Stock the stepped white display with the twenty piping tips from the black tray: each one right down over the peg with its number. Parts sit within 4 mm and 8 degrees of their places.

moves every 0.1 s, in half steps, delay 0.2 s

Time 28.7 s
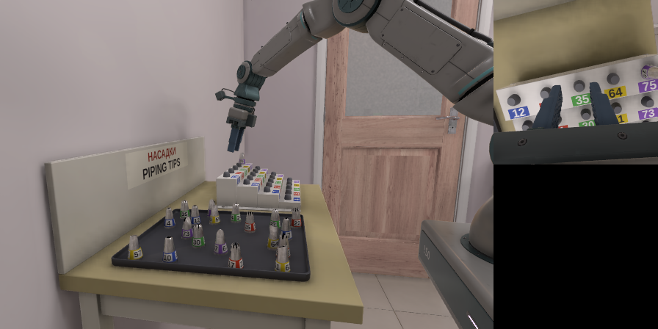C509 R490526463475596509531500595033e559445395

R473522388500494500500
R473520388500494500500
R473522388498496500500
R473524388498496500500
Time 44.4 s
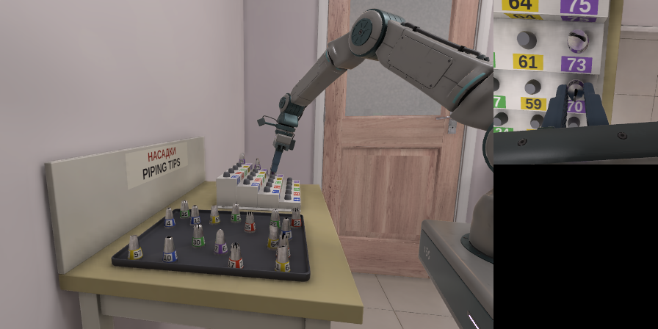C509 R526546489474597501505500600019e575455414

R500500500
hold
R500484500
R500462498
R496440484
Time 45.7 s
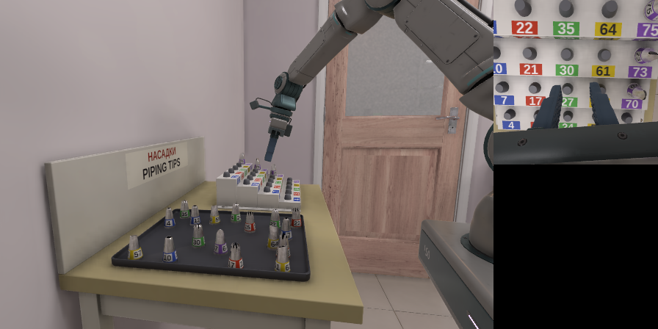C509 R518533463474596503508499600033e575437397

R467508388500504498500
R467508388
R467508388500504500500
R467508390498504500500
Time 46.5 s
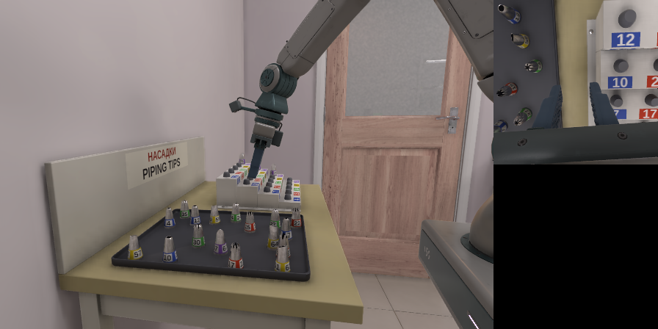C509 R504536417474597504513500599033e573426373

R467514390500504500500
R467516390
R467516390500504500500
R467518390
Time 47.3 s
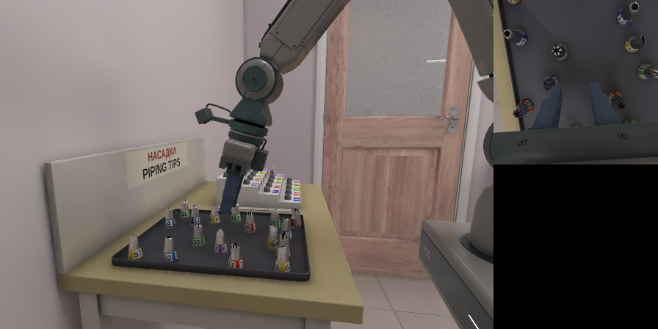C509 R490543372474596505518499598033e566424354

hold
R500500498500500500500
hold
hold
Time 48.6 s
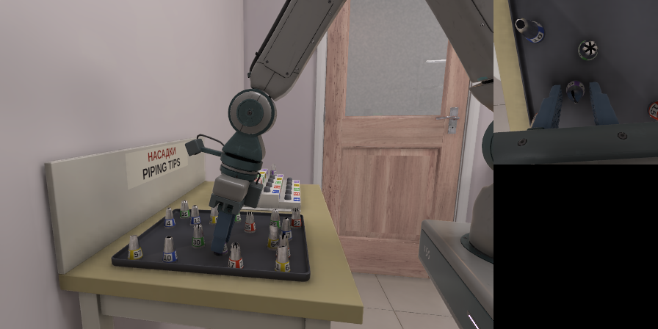C509 R488556365474597505519500598033e555429352

hold
hold
hold
hold
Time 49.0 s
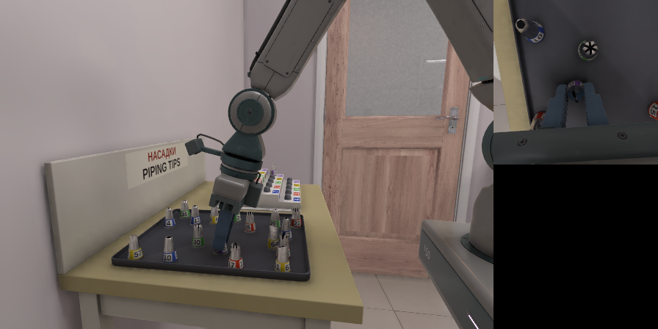C509 R488556365474597505519500598019e556429352

hold
R500496500
R500476500
R502452506
R514436532
R527436564
R537448590
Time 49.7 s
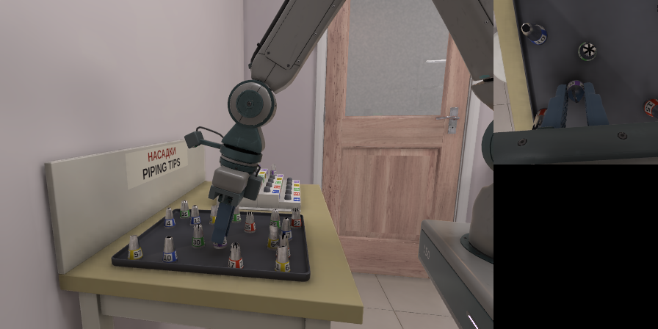C509 R488551365474597505519500598019e559427351

R541462600
R543476604
R545482606
R545488606
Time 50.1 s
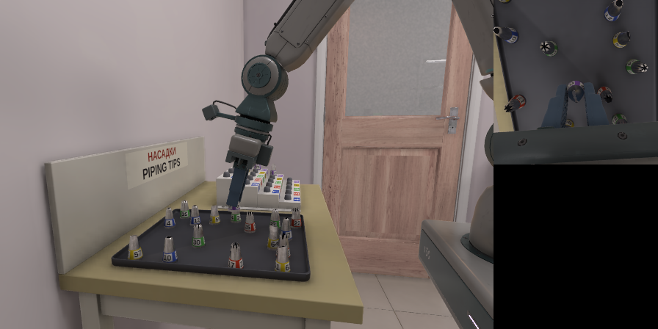C509 R495540381474597505519500598019e570423357

R545490606
R545492606
R545494606
R545498606
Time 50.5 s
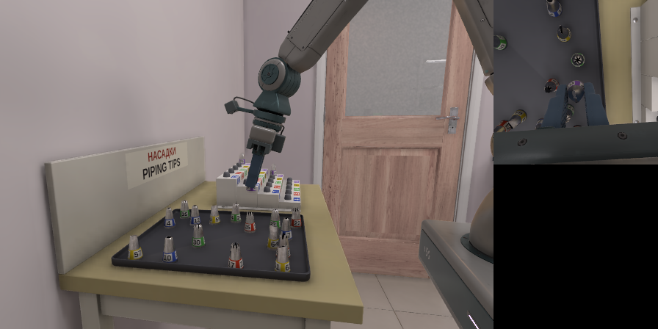C509 R504537402475597505519500598019e575422364

R545500608
R545500608
R545502606
R543504606
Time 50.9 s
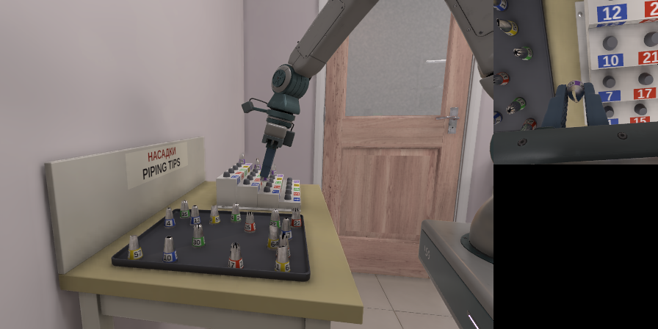C509 R512536421475597505519500598019e577424373

R543506606
R545508606
R545510606
R545514606
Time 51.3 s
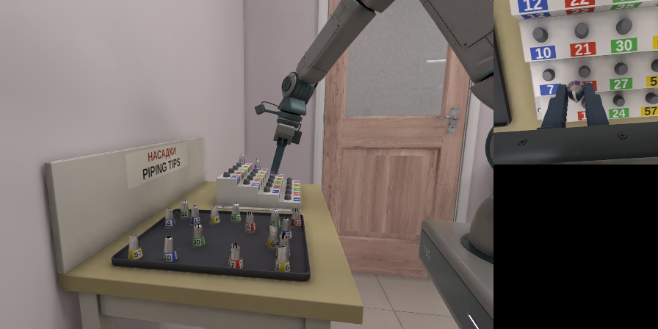C509 R523537446475597505519500598019e578429385

R545518606
R545522604
R541526600
R533528580
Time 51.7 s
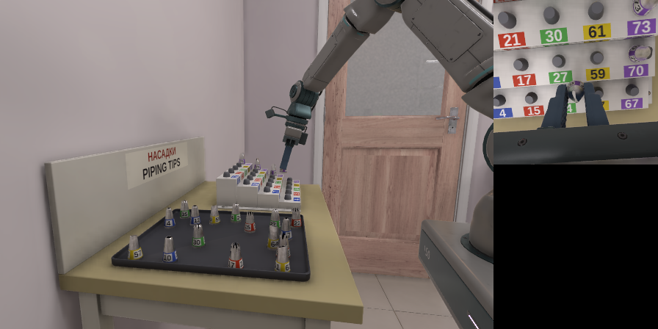C509 R532540468475597505519500598019e580437398

R524526556
R512516528
R504506510
hold
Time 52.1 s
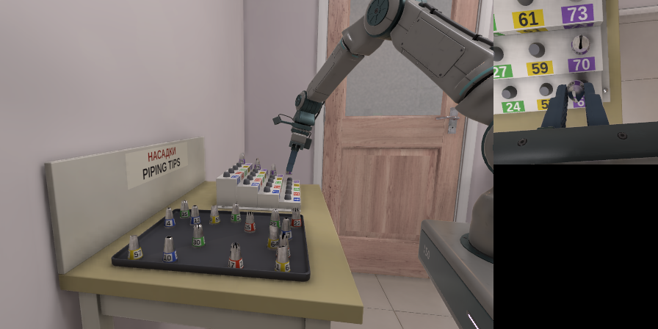C509 R539545485475597504519500598019e581446409

R500500498500500502500
hold
hold
R500512500
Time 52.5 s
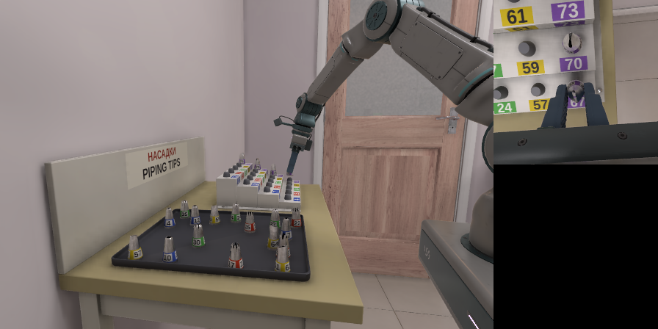C509 R540546486475597505519500598019e582447410

R500524500
R502530502
R500522502
R500512500
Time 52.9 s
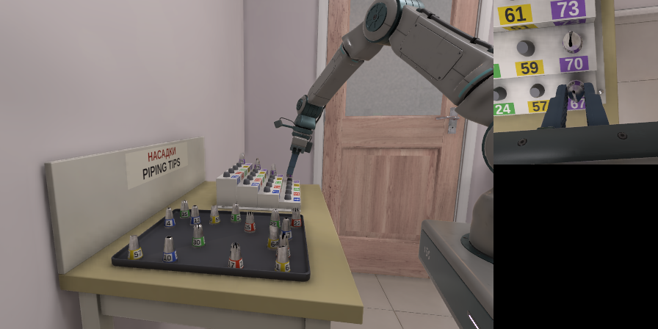C509 R540549486474597505519500598019e582448411

hold
hold
R500502498500500500514
hold
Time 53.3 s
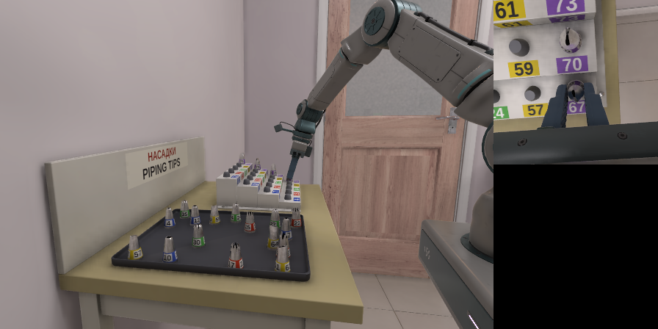C509 R540551486474597505519500598019e582450412

hold
R500500500
R500488500
R500466500
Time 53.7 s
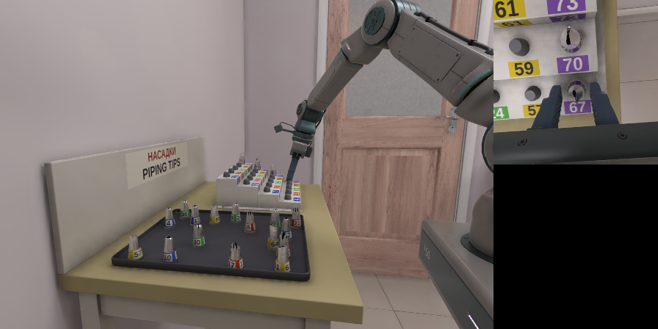C509 R540552486474597505519500598033e582450412

R498440490500502500500
R494422472500504500500
R486426446500506498500
R481448418500510498500
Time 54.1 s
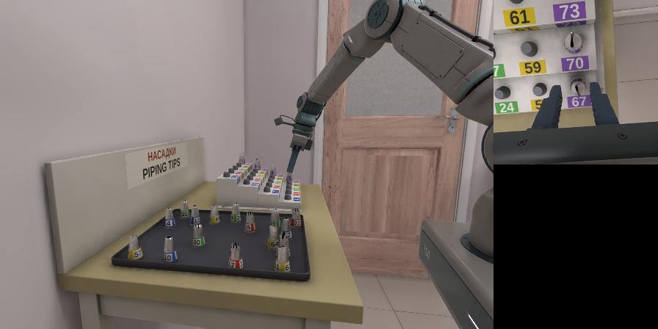C509 R539544485474596505520500598033e582447410

R477472400500512500500
R475484394500514500500
R475490394498514500500
R475496392498512500500
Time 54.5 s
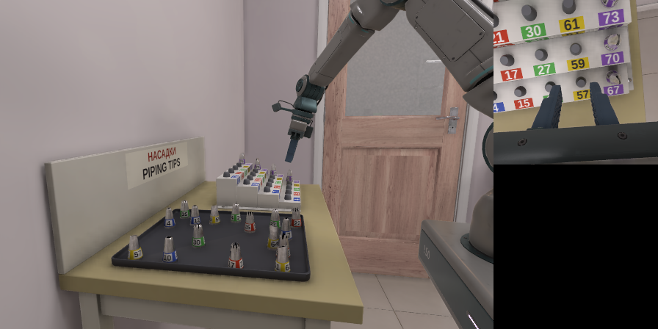C509 R536534468475597508527499596033e582435396

R475500392500512500500
R475502392500512500500
R475504394498514498500
R477506394498514498500
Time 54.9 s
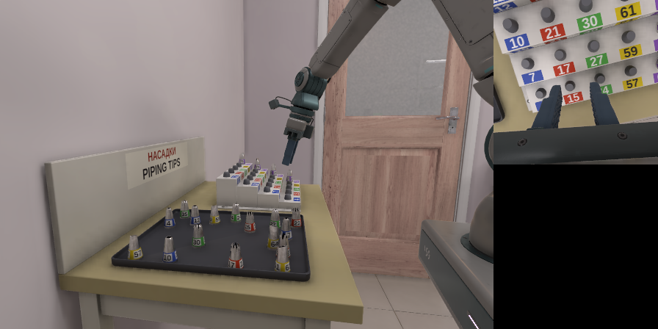C509 R530533446475596510536499593033e582426381

R477506394500514500500
R475508392500512500500
R475510394500512500500
R475512396498514500500
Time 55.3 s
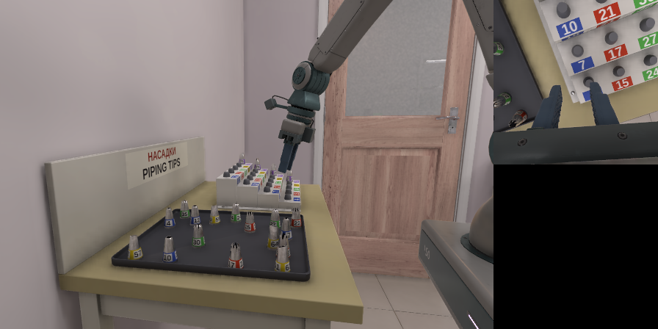C509 R526534427477597512544500590033e583421368

R475512394498514500500
R475514394498514500500
R475516394500514500500
R477518396500514500500
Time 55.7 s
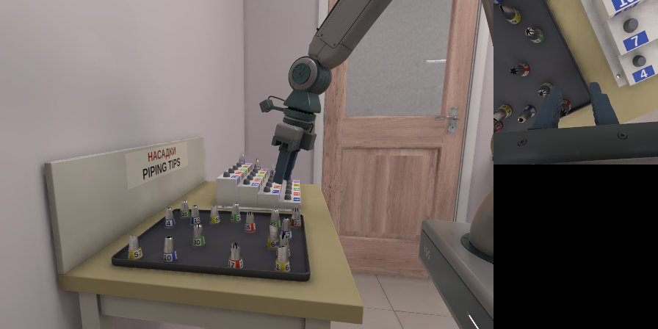C509 R520537402478597514553500585033e584419358

R477520396500514500500
R477524396498514500500
R479526408498512500500
R485526432500510500500
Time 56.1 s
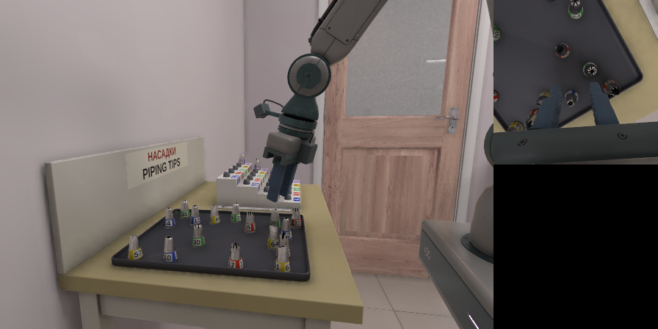C509 R515541381479596516561500579033e582418351

R490522460500508500500
hold
hold
hold
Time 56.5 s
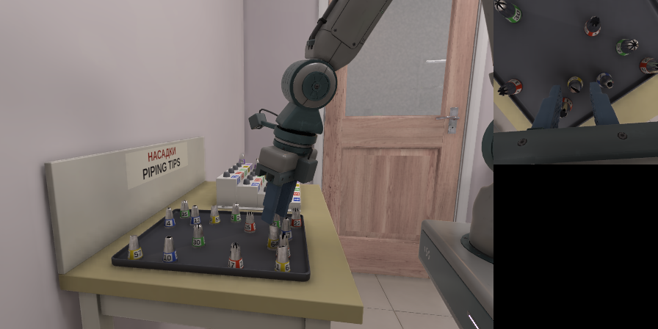C509 R512545368480596518566500575033e577419346

R500500500
R500514500
R500540500
R498554502
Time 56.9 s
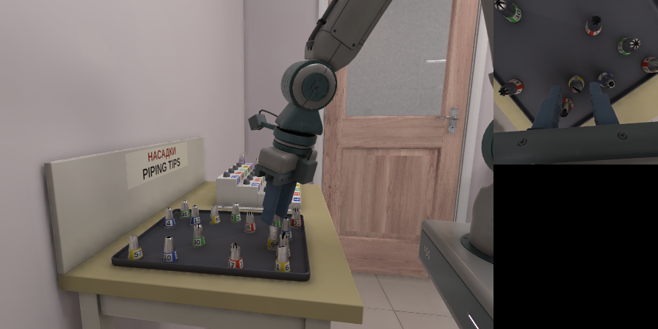C509 R512546368480596517566500575033e576419346

R498548502
R500528500
hold
R500502500
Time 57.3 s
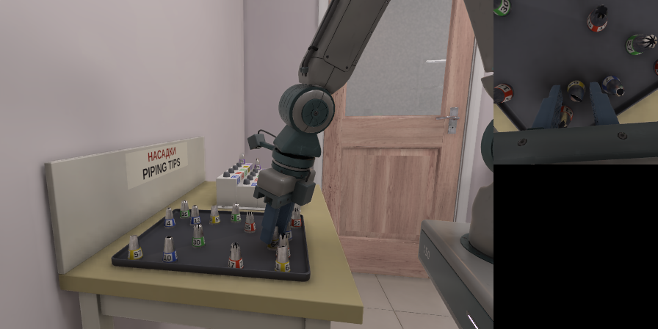C509 R512555369481597517566500575033e568423346

hold
R500500500
R500500500500500500482
hold
hold
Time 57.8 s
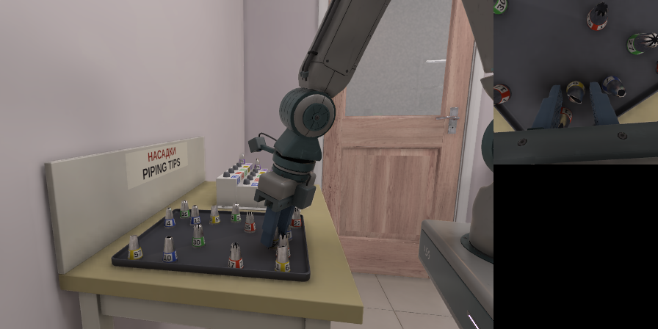C509 R512556369480597517566500575031e566423346

hold
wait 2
R500488500
R500464500
R498442514
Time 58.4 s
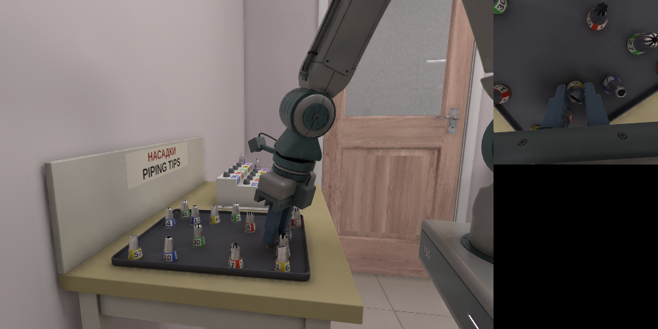C509 R512556369480597517566500575020e566423346

R494430540500498500500
R489436568498494500500
R485448590498492500500
R485462602500490500500
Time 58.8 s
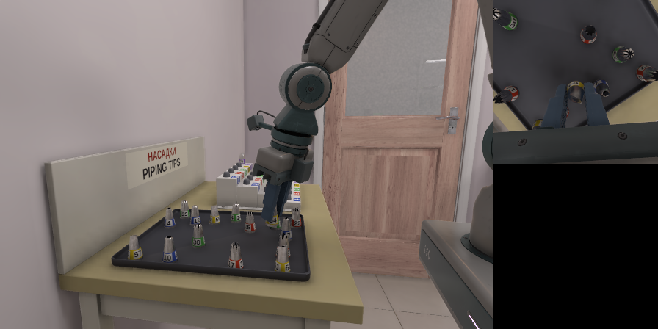C509 R511544374480597517565500576020e575420348

R483468606502488500500
R483472608502488500500
R483474608500488500500
R483476608500490500500
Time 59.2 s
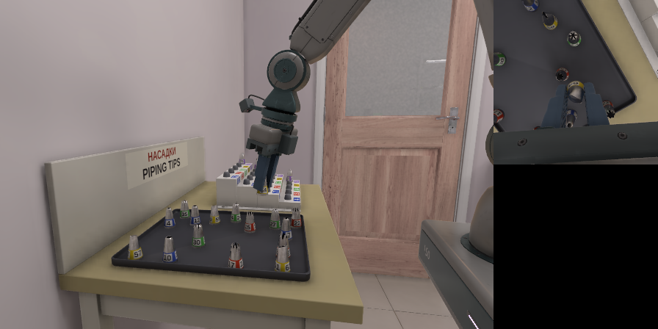C509 R508536394479597515559500580020e578420355

R483478608500490500500
R483480608502490500500
R483484610502488500500
R483486608500488502500
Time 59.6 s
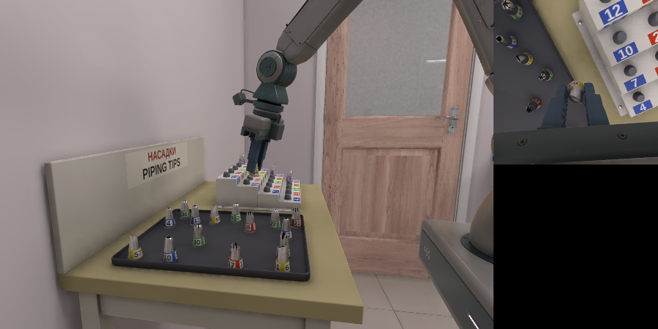C509 R505531416479597513553500585020e575422364

R483488610500490502500
R483490610500490502500
R483494610502490500500
R483498610502490500500
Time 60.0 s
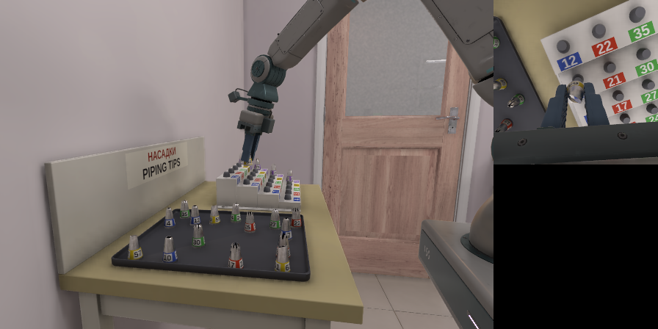C509 R502529436477597512547500588020e571428377

R483502610500490500500
R483506610500488502500
R483512610500488502500
R485514598502490502500
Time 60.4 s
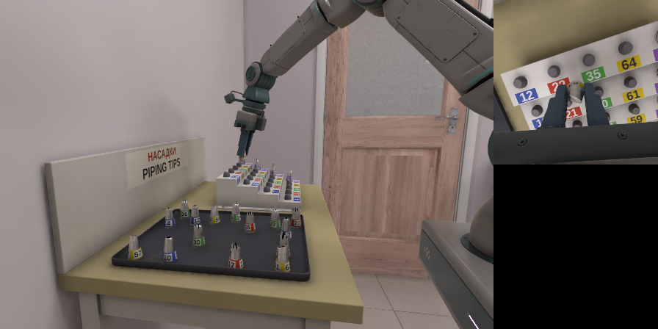C509 R498528461477597510540500592020e566438391

R489516576502492500500
R494512546
R496506520
R498500504
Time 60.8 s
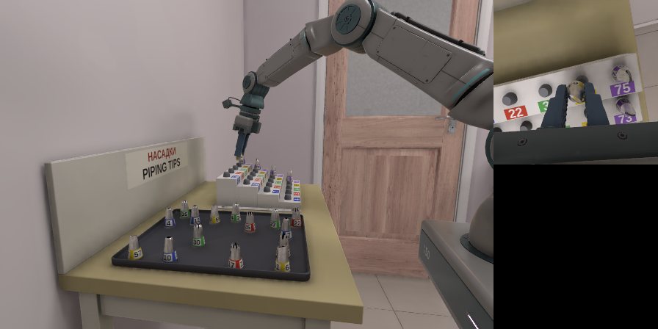C509 R495531479476597508533500594020e562452405

hold
hold
hold
R498514500
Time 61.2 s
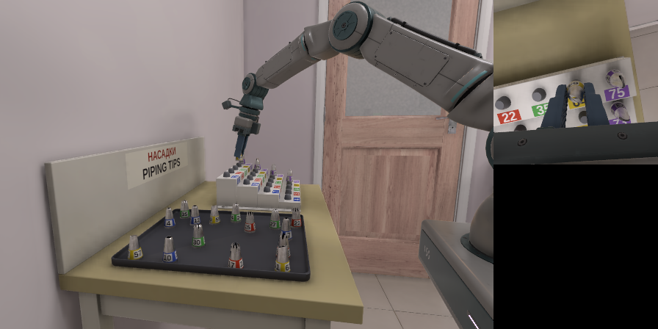C509 R495532480476597509533500594020e561455407

R498528500
R498534500
R500524498
R500512498
R500504500
